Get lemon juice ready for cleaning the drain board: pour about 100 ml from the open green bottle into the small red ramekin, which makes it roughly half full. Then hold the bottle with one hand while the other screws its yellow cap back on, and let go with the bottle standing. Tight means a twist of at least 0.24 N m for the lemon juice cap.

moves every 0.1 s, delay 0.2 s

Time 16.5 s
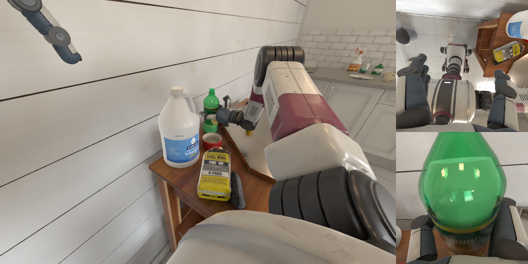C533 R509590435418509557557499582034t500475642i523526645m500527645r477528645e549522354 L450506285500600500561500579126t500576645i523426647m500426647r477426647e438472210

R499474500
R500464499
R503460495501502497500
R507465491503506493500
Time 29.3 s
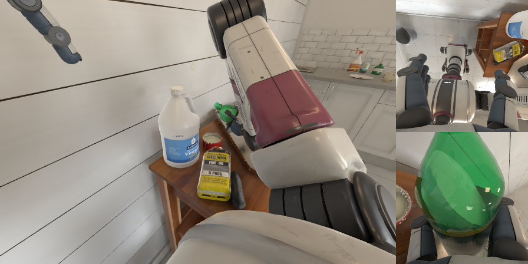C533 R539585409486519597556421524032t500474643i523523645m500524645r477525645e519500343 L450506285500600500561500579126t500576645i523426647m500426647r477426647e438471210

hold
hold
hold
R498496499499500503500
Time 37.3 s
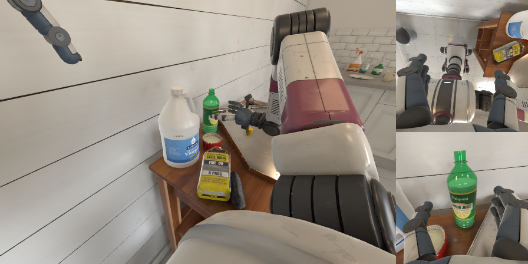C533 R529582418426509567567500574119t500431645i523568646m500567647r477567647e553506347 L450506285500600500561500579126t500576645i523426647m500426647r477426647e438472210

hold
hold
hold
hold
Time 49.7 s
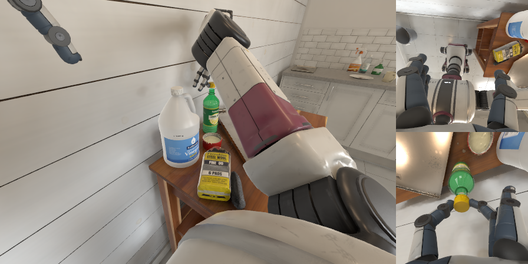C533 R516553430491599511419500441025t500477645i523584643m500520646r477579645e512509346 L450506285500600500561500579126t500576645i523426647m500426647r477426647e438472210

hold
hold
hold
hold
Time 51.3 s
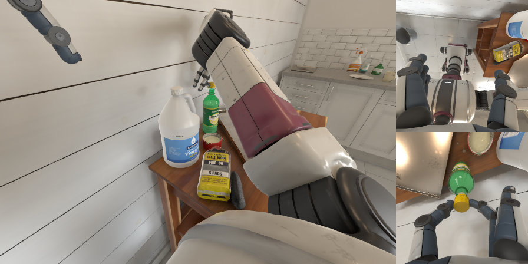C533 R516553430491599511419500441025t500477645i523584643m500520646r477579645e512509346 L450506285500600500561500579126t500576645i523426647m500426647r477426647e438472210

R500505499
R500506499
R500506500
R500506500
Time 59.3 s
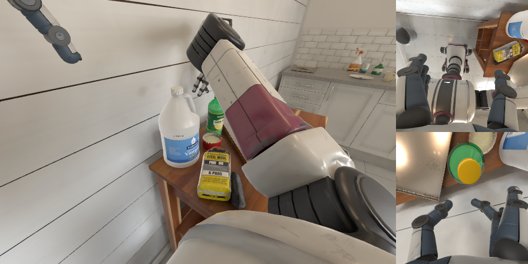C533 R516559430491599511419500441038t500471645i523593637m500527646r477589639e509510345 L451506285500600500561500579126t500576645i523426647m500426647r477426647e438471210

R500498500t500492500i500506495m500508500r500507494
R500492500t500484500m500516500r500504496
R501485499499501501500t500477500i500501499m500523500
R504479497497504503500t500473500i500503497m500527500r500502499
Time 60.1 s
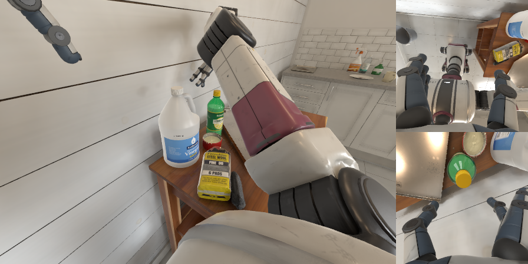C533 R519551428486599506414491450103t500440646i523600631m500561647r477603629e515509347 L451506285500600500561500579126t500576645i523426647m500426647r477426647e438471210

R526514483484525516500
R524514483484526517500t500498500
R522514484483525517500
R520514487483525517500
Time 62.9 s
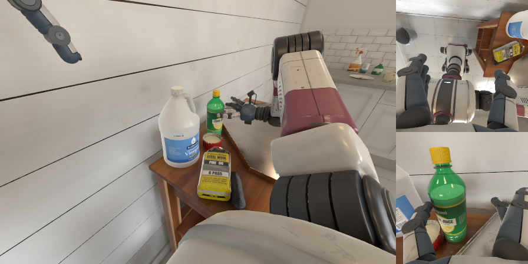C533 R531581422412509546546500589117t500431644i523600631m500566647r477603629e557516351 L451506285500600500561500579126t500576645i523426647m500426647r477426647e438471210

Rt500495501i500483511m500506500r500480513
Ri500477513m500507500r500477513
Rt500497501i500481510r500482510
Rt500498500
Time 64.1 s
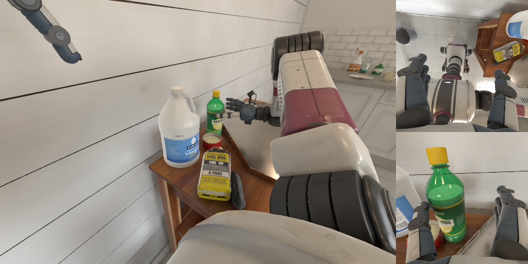C533 R531581422412509546546500589126t500424645i523574647m500574647r477575647e557516351 L451506285500600500561500579126t500576645i523426647m500426647r477426647e438471210

hold
hold
hold
hold
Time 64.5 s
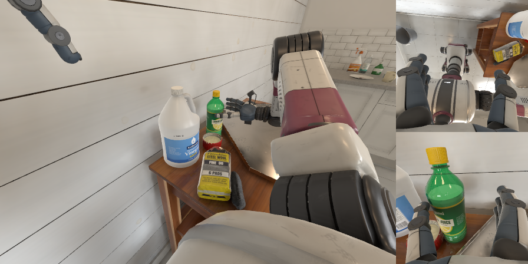C533 R531581422412509546546500589126t500424645i523574647m500574647r477575647e557516351 L451506285500600500561500579126t500576645i523426647m500426647r477426647e438471210

hold
hold
hold
hold
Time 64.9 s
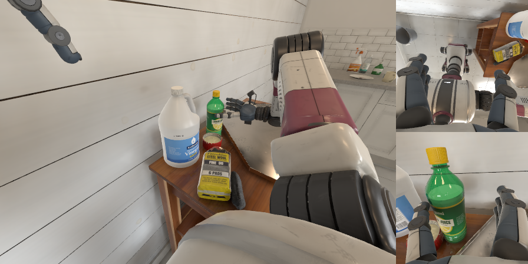C533 R531581422412509546546500589126t500424645i523574647m500574647r477575647e557516351 L451506285500600500561500579126t500576645i523426647m500426647r477426647e438471210

hold
hold
hold
hold
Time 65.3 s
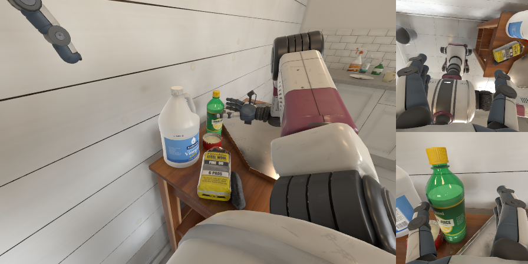C533 R531581422412509546546500589126t500424645i523574647m500574647r477575647e557516351 L451506285500600500561500579126t500576645i523426647m500426647r477426647e438471210

hold
hold
hold
hold
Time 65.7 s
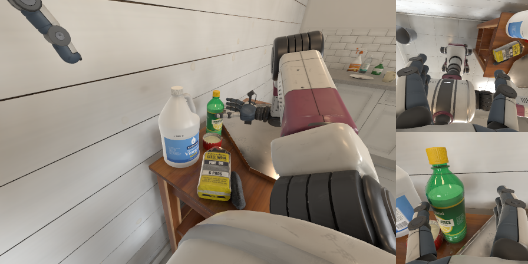C533 R531581422412509546546500589126t500424645i523574647m500574647r477575647e557516351 L451506285500600500561500579126t500576645i523426647m500426647r477426647e438471210

hold
hold
hold
hold
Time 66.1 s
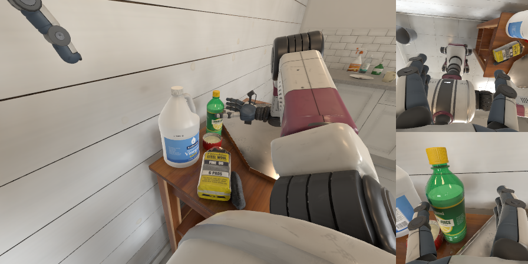C533 R531581422412509546546500589126t500424645i523574647m500574647r477575647e557516351 L451506285500600500561500579126t500576645i523426647m500426647r477426647e438471210

hold
hold
hold
hold
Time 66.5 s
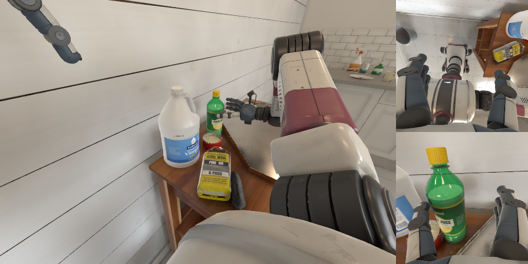C533 R531581422412509546546500589126t500424645i523574647m500574647r477575647e557516351 L451506285500600500561500579126t500576645i523426647m500426647r477426647e438471210

hold
hold
hold
hold
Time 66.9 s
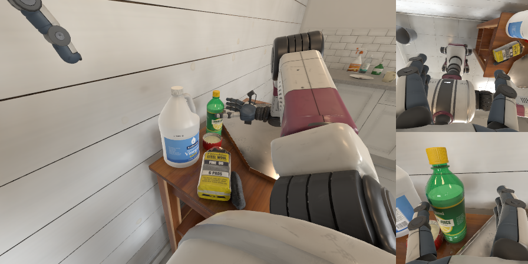C533 R531581422412509546546500589126t500424645i523574647m500574647r477575647e557516351 L451506285500600500561500579126t500576645i523426647m500426647r477426647e438471210

hold
hold
hold
hold
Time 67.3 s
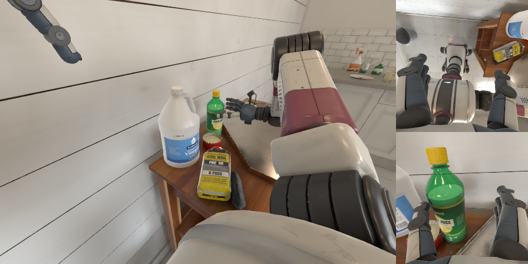C533 R531581422412509546546500589126t500424645i523574647m500574647r477575647e557516351 L451506285500600500561500579126t500576645i523426647m500426647r477426647e438471210

hold
hold
hold
hold
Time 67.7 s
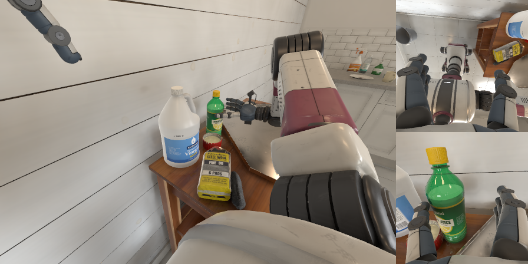C533 R531581422412509546546500589126t500424645i523574647m500574647r477575647e557516351 L451506285500600500561500579126t500576645i523426647m500426647r477426647e438471210

hold
hold
hold
hold
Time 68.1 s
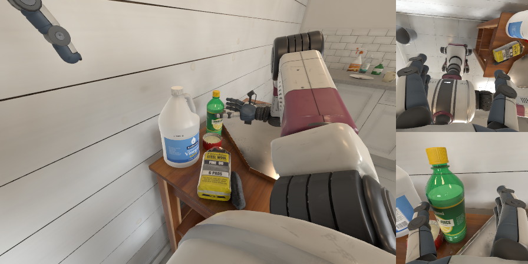C533 R531581422412509546546500589126t500424645i523574647m500574647r477575647e557516351 L451506285500600500561500579126t500576645i523426647m500426647r477426647e438471210

hold
hold
hold
hold
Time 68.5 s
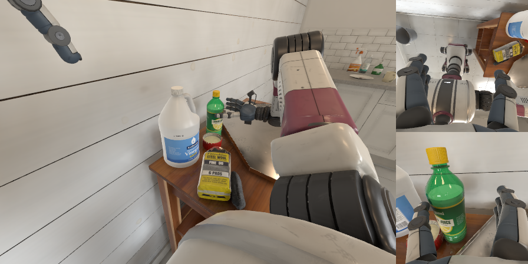C533 R531581422412509546546500589126t500424645i523574647m500574647r477575647e557516351 L451506285500600500561500579126t500576645i523426647m500426647r477426647e438471210

hold
hold
hold
hold
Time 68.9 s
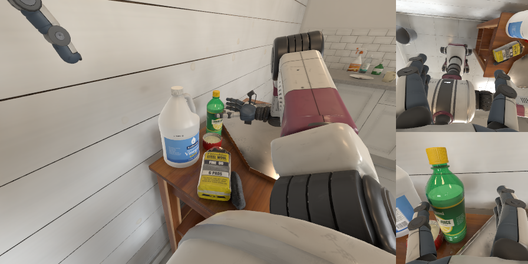C533 R531581422412509546546500589126t500424645i523574647m500574647r477575647e557516351 L451506285500600500561500579126t500576645i523426647m500426647r477426647e438471210

hold
hold
hold
hold
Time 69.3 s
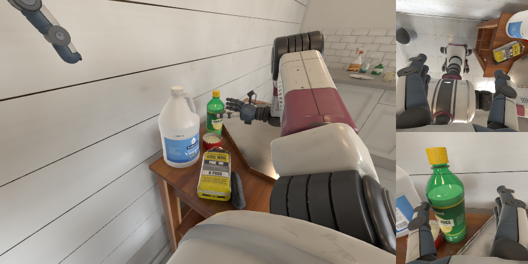C533 R531581422412509546546500589126t500424645i523574647m500574647r477575647e557516351 L451506285500600500561500579126t500576645i523426647m500426647r477426647e438471210

hold
hold
hold
hold
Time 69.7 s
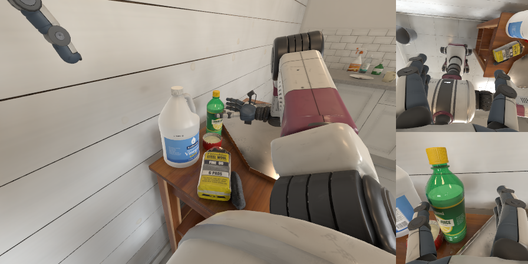C533 R531581422412509546546500589126t500424645i523574647m500574647r477575647e557516351 L451506285500600500561500579126t500576645i523426647m500426647r477426647e438471210

hold
hold
hold
hold
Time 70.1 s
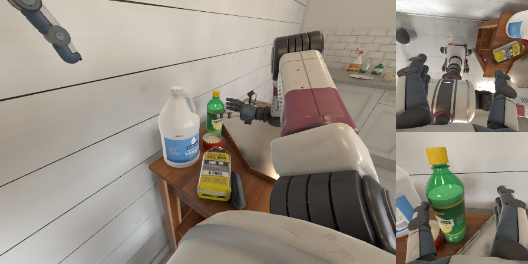C533 R531581422412509546546500589126t500424645i523574647m500574647r477575647e557516351 L451506285500600500561500579126t500576645i523426647m500426647r477426647e438471210

hold
hold
hold
hold
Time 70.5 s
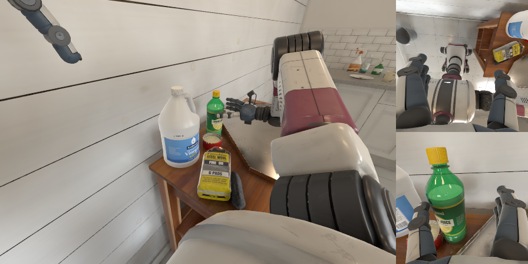C533 R531581422412509546546500589126t500424645i523574647m500574647r477575647e557516351 L451506285500600500561500579126t500576645i523426647m500426647r477426647e438471210

hold
hold
hold
hold
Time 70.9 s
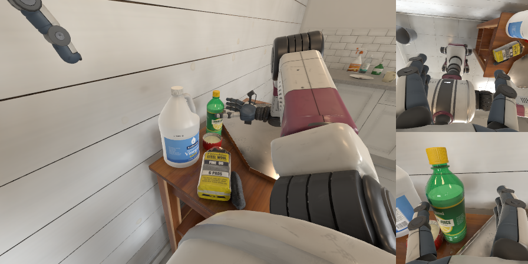C533 R531581422412509546546500589126t500424645i523574647m500574647r477575647e557516351 L451506285500600500561500579126t500576645i523426647m500426647r477426647e438471210

hold
hold
hold
hold
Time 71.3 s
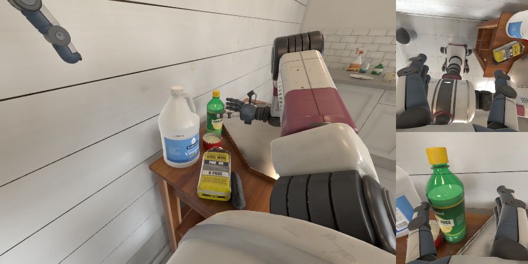C533 R531581422412509546546500589126t500424645i523574647m500574647r477575647e557516351 L451506285500600500561500579126t500576645i523426647m500426647r477426647e438471210

hold
hold
hold
hold
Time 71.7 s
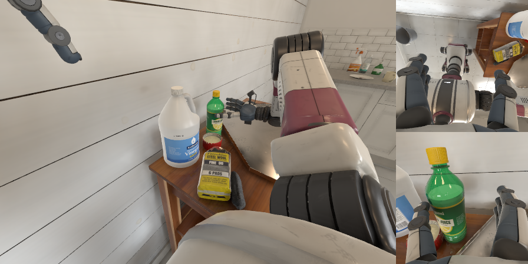C533 R531581422412509546546500589126t500424645i523574647m500574647r477575647e557516351 L451506285500600500561500579126t500576645i523426647m500426647r477426647e438471210

hold
hold
hold
hold
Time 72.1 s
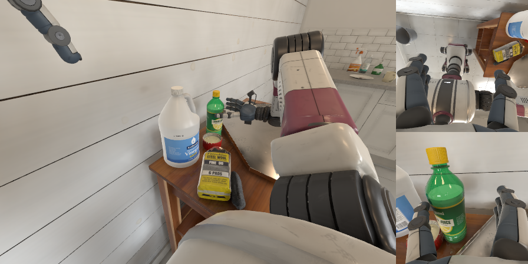C533 R531581422412509546546500589126t500424645i523574647m500574647r477575647e557516351 L451506285500600500561500579126t500576645i523426647m500426647r477426647e438471210

hold
hold
hold
hold
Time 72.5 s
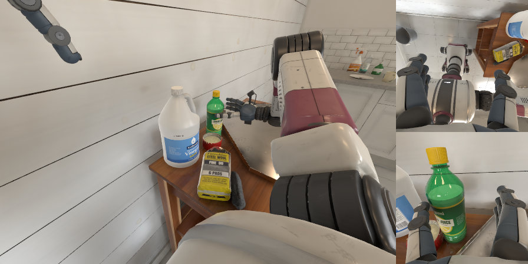C533 R531581422412509546546500589126t500424645i523574647m500574647r477575647e557516351 L451506285500600500561500579126t500576645i523426647m500426647r477426647e438471210

hold
hold
hold
hold
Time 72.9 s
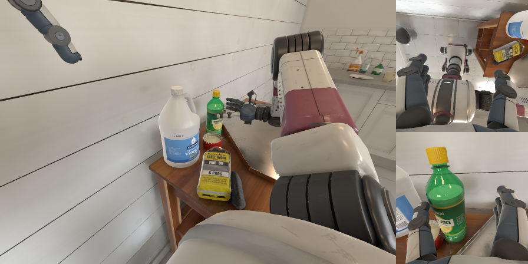C533 R531581422412509546546500589126t500424645i523574647m500574647r477575647e557516351 L451506285500600500561500579126t500576645i523426647m500426647r477426647e438471210

hold
hold
hold
hold
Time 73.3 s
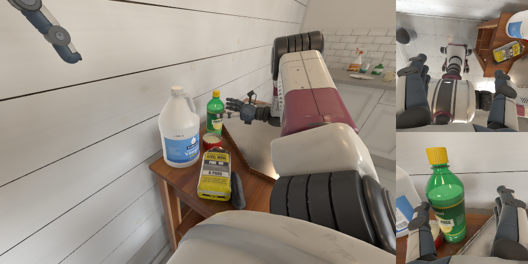C533 R531581422412509546546500589126t500424645i523574647m500574647r477575647e557516351 L451506285500600500561500579126t500576645i523426647m500426647r477426647e438471210

hold
hold
R496501497
R492503494t500505500i500496500m500496500r500495500
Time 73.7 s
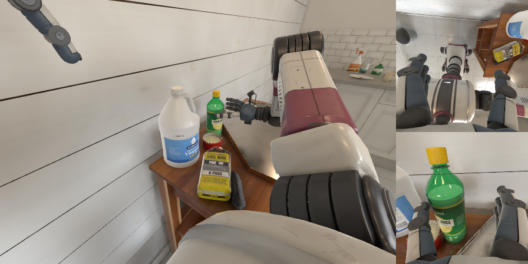C533 R531581422412509546546500589126t500424645i523574647m500574647r477575647e557516351 L451506285500600500561500579126t500576645i523426647m500426647r477426647e438471210

R486505491t500512500i500488500m500488500r500487500
R481507489499501500500t500511500
R478510494t500510499i500490499m500489499r500490499
R476512501t500507499i500490499m500489499r500489499
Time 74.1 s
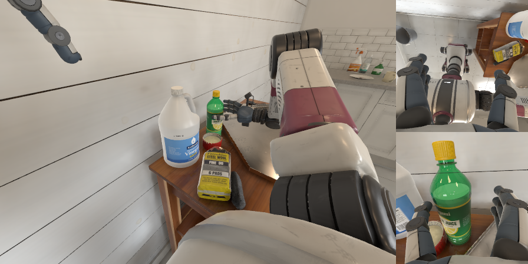C533 R526583419412509546547500588116t500432646i523566647m500566647r477565647e555515351 L451506285500600500561500579126t500576645i523426647m500426647r477426647e438471210

R476514506t500506500i500489500m500489500r500489500
R478514509t500506500i500490500m500495500r500495500
R483510508t500507500i500495500m500494500r500494500
R489507505t500508500i500496500m500495500
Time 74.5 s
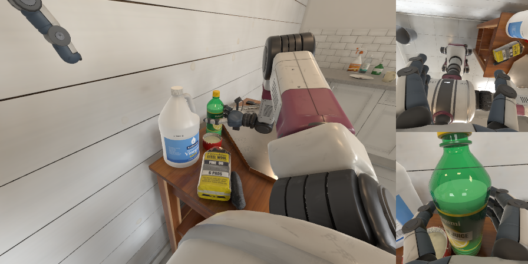C533 R515589420412509547547500588094t500441645i523552647m500552647r477552647e552517352 L451506285500600500561500579126t500576645i523426647m500426647r477426647e438471210

R495503503t500503500i500499500m500499500r500499500
Rt500506500i500494500m500495500r500495500
R500500500t500501500i500499500m500499500r500499500
Rt500508500i500496500m500495500r500495500
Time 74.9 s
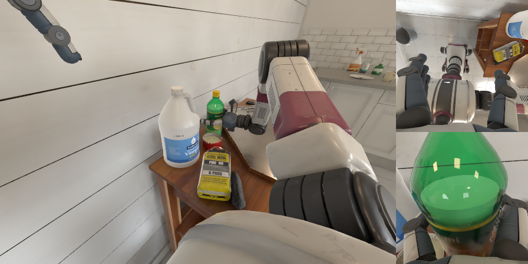C533 R512591422412509547547500588085t500446645i523549647m500549646r477549646e551519353 L451506285500600500561500579126t500576645i523426647m500426647r477426647e438471210

Rt500511500i500495500m500495500r500495500
Rt500511500m500495500r500495500
Rt500508499i500495500m500495500r500495500
Rt500500499i500495500m500495500r500495500
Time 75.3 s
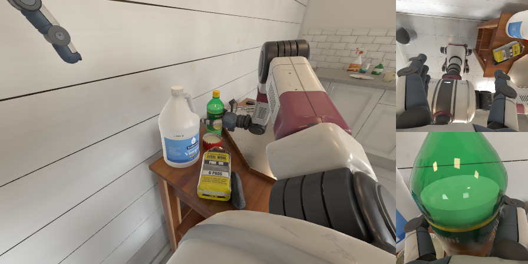C533 R512591422412509547547500588072t500454645i523544647m500544646r477544646e551519353 L451506285500600500561500579126t500576645i523426647m500426647r477426647e438471210

Rt500503500m500495500r500495500
Rt500507500i500496500
Rt500503500i500499500
Rt500506500i500496500m500496500r500496500
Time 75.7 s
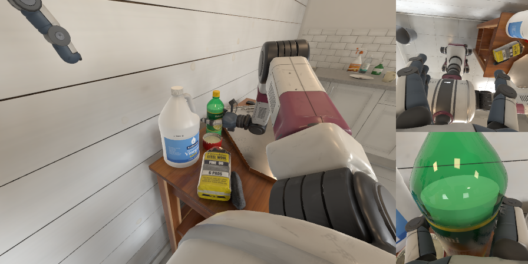C533 R512591422412509547547500588063t500459645i523539647m500539646r477539646e551519353 L451506285500600500561500579126t500576645i523426647m500426647r477426647e438471210

Rt500503500r500497500
Rt500505500i500495500m500495500r500495500
Rt500505500i500495500m500495500r500495500
Rt500499500i500495500m500495500r500495500
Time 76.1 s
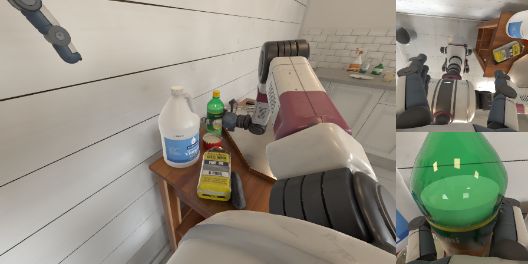C533 R512591422412509547547500588054t500464645i523535647m500535646r477535646e551519353 L451506285500600500561500579126t500576645i523426647m500426647r477426647e438471210

Rt500499500i500500499m500495500r500495500
Ri500501500m500495500r500495500
Rm500495500r500495500
Rt500507499i500497500m500498500r500498500
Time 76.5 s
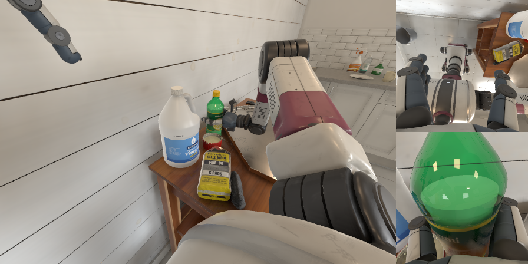C533 R512591422412509547547501588048t500464645i523532646m500530647r477530647e551519353 L451506285500600500561500579126t500576645i523426647m500426647r477426647e438471210

Rt500518495i500490498m500493498r500493498
Rt500528492i500485497m500489497r500488497
R500500500t500527491m500487496r500486496
Rt500526492i500490498m500485497r500484496
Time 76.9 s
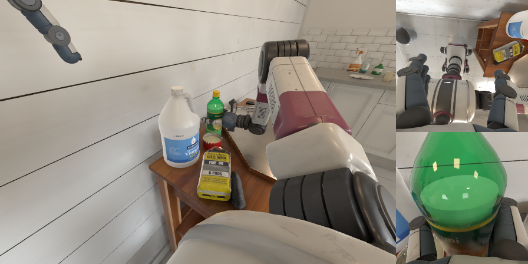C533 R512591422412509547547500588041t500468644i523527646m500527646r477528646e551519353 L450506285500600500561500579126t500576645i523426647m500426647r477426647e438471210

Rt500523493m500486497
hold
hold
hold
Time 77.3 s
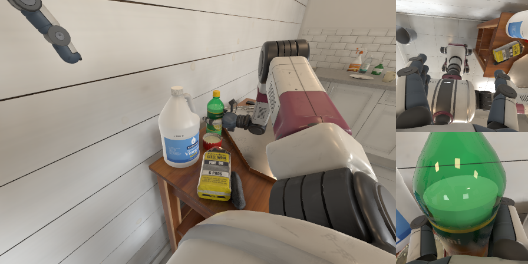C533 R512591422412509547547500588033t500473643i523523645m500524645r477525645e551519353 L451506285500600500561500579126t500576645i523426647m500426647r477426647e438471210

Lr500498499
Lr500491496
Lr500483491
Lr500481489
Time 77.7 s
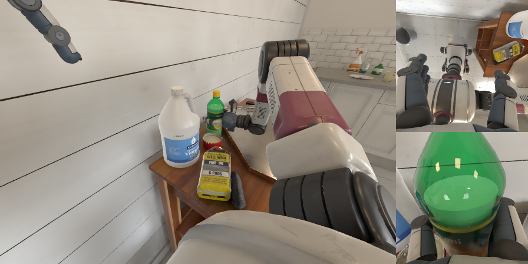C533 R512591422412509547547500588033t500474643i523523645m500524645r477525645e551519353 L451506285500600500561500579126t500576645i523426647m500426647r477425646e438471210

Lr500481487
Lr500486490
hold
hold
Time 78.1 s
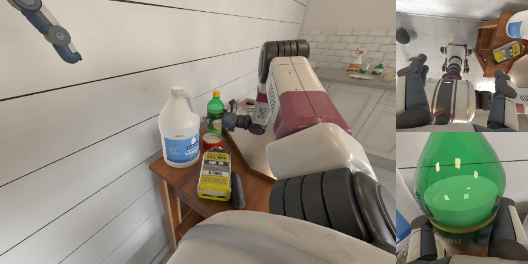C533 R512591422412509547547500588033t500474643i523523645m500524645r477525645e551519353 L451506285500600500561500579126t500576645i523426647m500426647r477403634e438471210

hold
hold
R499496503 Lt500493500i500507500m500507500
R499490505 Lt500488500i500512500m500512500
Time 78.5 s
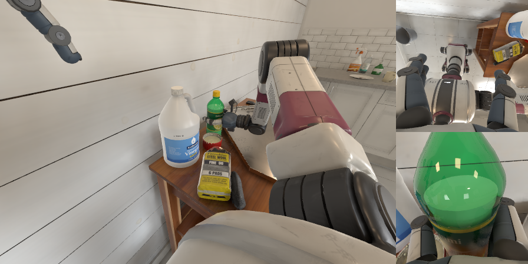C533 R512591422412509547547500588033t500474643i523523645m500524645r477525645e551519353 L451506285500600500561500579126t500576645i523426647m500426647r477397629e438471210

R498478505 Lt500489500i500511500m500511500
R498468502 Lt500491499i500511499m500511499
R499459497500498499500 Lt500493500i500511500m500511500
R500457491500496499500 Lt500493500i500511500m500511500
